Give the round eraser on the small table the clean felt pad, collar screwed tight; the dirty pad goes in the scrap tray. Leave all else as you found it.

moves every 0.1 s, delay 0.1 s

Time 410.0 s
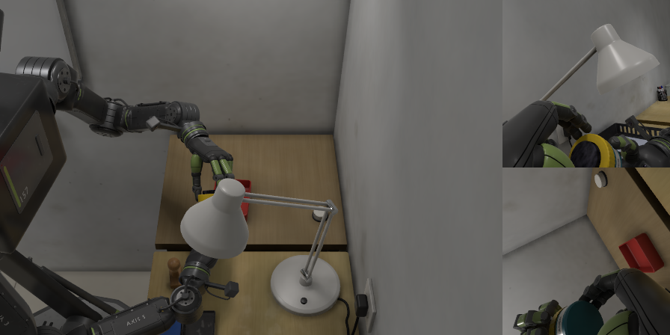C546 R477762476492436576543567561050t515514624i524580625m506579625r490543556l478542551e399776394 L477757483506566425437561548069t515495624i524411625m506411625r490460564l478460556e403773568

R499499498498480522500 L500498497503528468500
R500498498498478524500 L500498498504532464500l500500501
R500498500498476526500 L500498499504534461500
R500498500497476527500 L500497499504535460500l500501501
R499497500497477526500 L500498499504534462500
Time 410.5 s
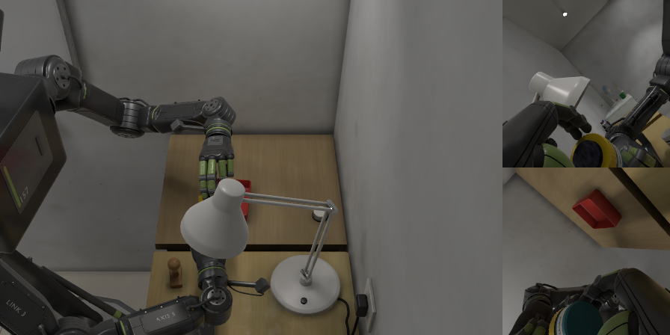C546 R477762475490434574483575564050t515514624i524580625m506579625r490543556l478542551e414765395 L478756482506565425517574565069t515495624i524411625m506411625r490460566l479460559e419771560

R498497499498480522500 L500498499504529467500
R498498499499485516500t503525495 L499498499503521476500
R498498500500492508500 L498498499502511487500
hold
hold
